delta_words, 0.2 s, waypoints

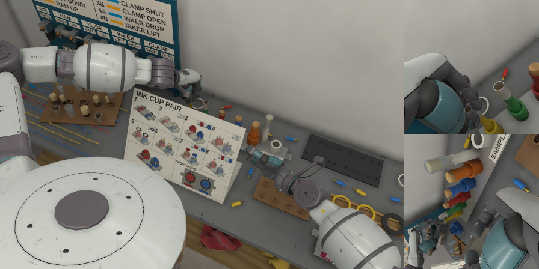R 146 868 608, -82 -26 51, 5 86 51, 11, tips 24 36 133, 26 80 136, 9 55 93. L -41 925 880, 0 100 7, -55 6 -83, 1, tips 21 -48 152, 34 -69 154, 8 -70 153. Base. Camera 1059, 0 80 61, 100 -1 0

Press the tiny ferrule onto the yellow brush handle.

R down 1 away 3 tipaway 0 close 1t500501500i500500500m500500500 L left 1 tipnear 1 close 1t503476490i497512496m500512495 B500500500
